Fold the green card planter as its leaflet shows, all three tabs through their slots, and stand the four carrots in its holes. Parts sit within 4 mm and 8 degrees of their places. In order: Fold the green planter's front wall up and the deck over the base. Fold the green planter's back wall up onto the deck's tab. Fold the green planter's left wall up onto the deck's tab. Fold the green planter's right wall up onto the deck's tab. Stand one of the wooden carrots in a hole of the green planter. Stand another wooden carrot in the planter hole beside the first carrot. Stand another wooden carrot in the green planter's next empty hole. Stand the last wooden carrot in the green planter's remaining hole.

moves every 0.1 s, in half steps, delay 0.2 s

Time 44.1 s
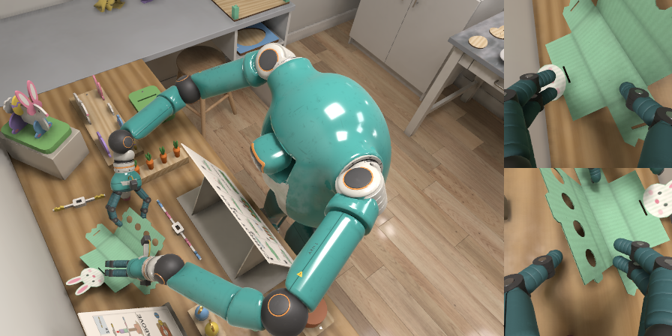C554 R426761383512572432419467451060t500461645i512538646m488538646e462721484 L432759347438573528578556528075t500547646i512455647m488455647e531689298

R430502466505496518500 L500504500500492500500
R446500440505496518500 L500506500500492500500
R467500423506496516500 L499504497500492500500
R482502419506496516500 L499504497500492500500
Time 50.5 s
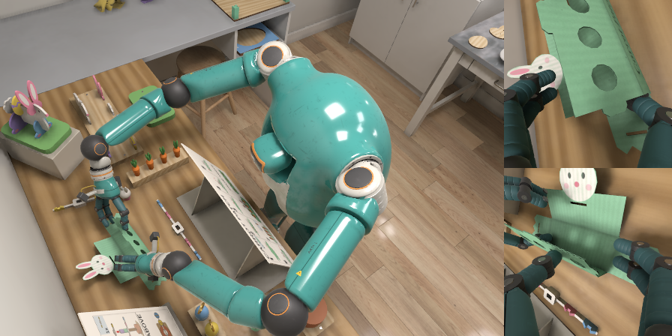C554 R420757376521580444426551544061t500460646i512538646m488538646e455708466 L436763352439573531579556524073t500545645i512455647m488455647e531690298

R498518499513528482500
R500518500513530482500
R500518500514530484500 Lt500516498
R502516501508524486500t500503500
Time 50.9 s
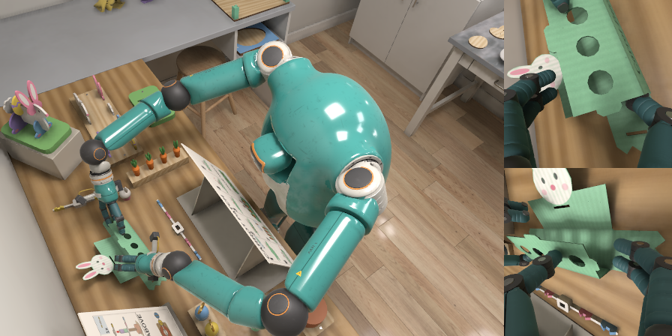C554 R420761376521583448445554563060t500460646i512538646m488538646e456708463 L436763352439573531579556524073t500545645i512455647m488455647e531690298

R501512503506518487500
R503512503503516488500 Lt500516499
R501512503502516490500
R500516504497510492500
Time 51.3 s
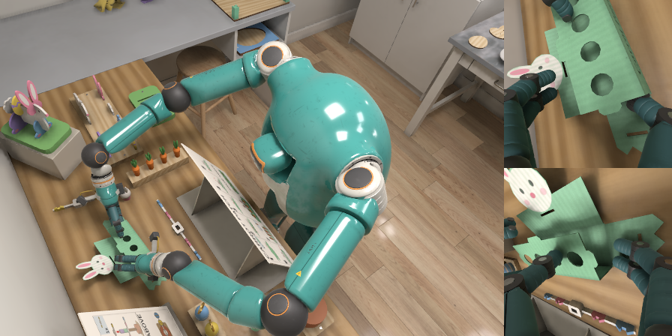C554 R420764376521584450462555575060t500461646i512538646m488538646e456709462 L436763352439573531579556524074t500546645i512455647m488455647e531690298

R498520504494504495500
R499516502
Lt500515500
R500514500t500501500i500505501m500505501 Lt500514500
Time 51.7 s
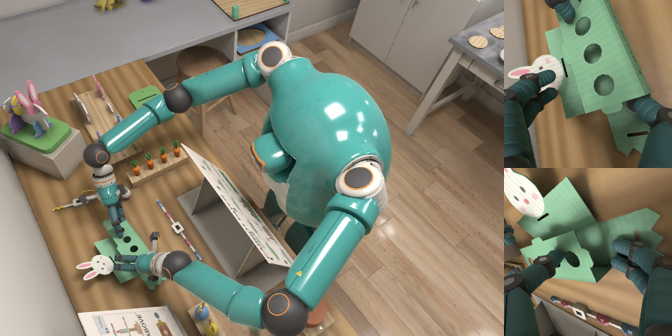C554 R420766377522581446470558576056t500461646i512535646m488535646e457711463 L436763352439573531579556524074t500546645i512455647m488455647e531690298

Rm500506501
R500512500i500507502
R500512500498498499500i500508502m500508502 L509510491501494498500t500514500
R500512500496498498500 L516496479504484495500
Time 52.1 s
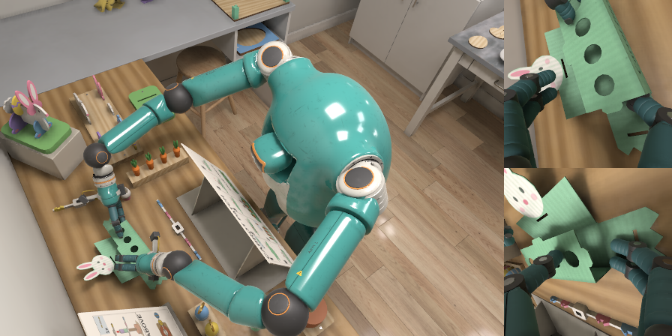C554 R420766377522581446470558576055t500461646i512534646m488534646e457711463 L436763352439573531579556525074t500546645i512455647m488455647e531690298

R500512500496500498500i500509502m500509502 L528484471509478495500t500513499
R500512500496500498500i500510501m500510501 L534478474511478494500t500508499
R500514500496498498500t500501499i500510501m500511501 L526474481513478491500t500495500
Ri500510501 L512474488514478489500t500489501
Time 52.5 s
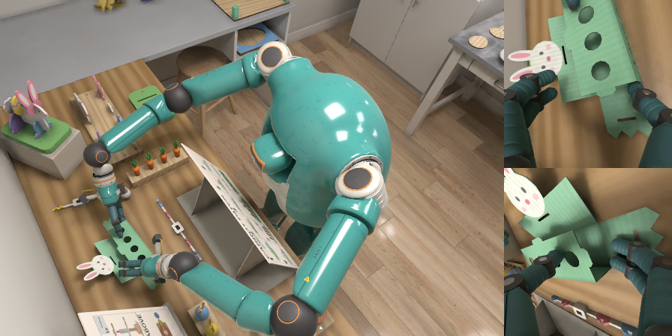C554 R420765377522580445471559575056t500461646i512535646m488535646e457712464 L441760348438574528577552537086t500558645i512455647m488455647e535690295

R499516502i500510501m500510501 L499474493517480488500t500489501
Ri500510501m500511501 L493476497517480488500
Ri500511501 L483486499517478488500t500497500
Rt500500501m500511501 L472500503518476489500
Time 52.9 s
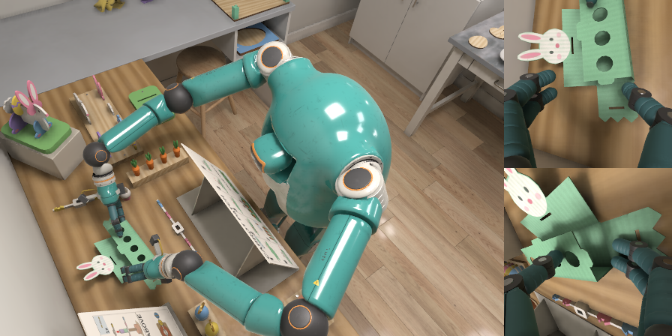C554 R420765377523580444471561574057t500461645i512536646m488536647e457712464 L443754345440576526574540554077t500548646i512455647m488455647e539687292

Ri500511501m500511501 L465510504520474489500
Rm500512501 L463514503520474489500
Ri500512500 L465514504520474489500
L468514503520474489500e475510517
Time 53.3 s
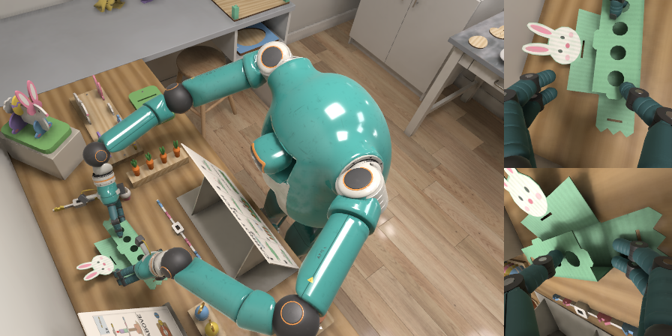C554 R420765377523579444471561574058t500461646i512537647m488536647e457712464 L438754346442577526565525571075t500547646i512455647m488455647e535688294

Rm500512500 L470512504520474489500
Rt500499500i500512501 L474512504521474492500
Rm500513501 L478512505521474492500
R500518504500500500500m500513501 L482512505519472491500
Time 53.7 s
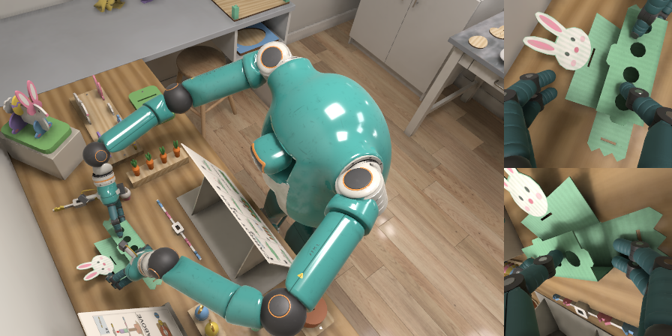C554 R420765376523579444471561574058t500461646i512537646m488537646e457712464 L431756347443578527551508585075t500547646i512455647m488455647e530691298

Ri500512501 L484512506520474489500
Rm500513500 L485514504522474490500
L486512502521474492500
L484512502521474492500
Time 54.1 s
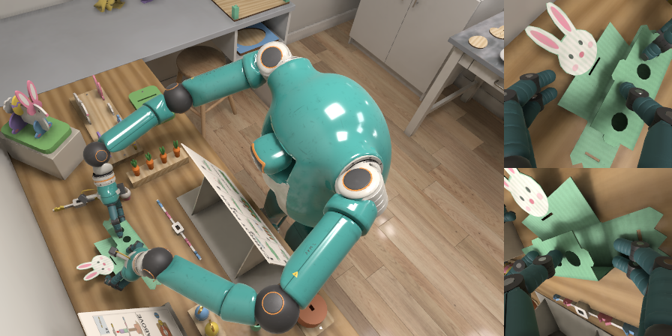C554 R420765376523579443471561574060t500461646i512538647m488538647e457712464 L428759348444578528533491594075t500547646i512455647m488455647e527694301

Ri500512501 L484512502522474490500
R498518504 L483512503522476490500
L478512510521482492500
L471512524521490496500t500500499
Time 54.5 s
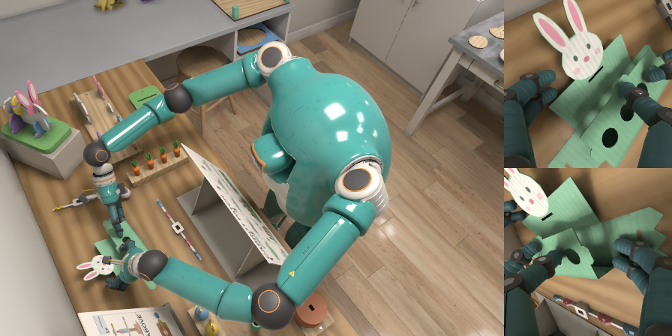C554 R420765376523579443471561574060t500461646i512538647m488538647e457712464 L425761349443577530513473595075t500547646i512455647m488455647e526698303

L479504528512504503500
L500496520497520507500
Ri500513501 L517488512486528511500t500507500i500493500m500493500
L524488511483532512500
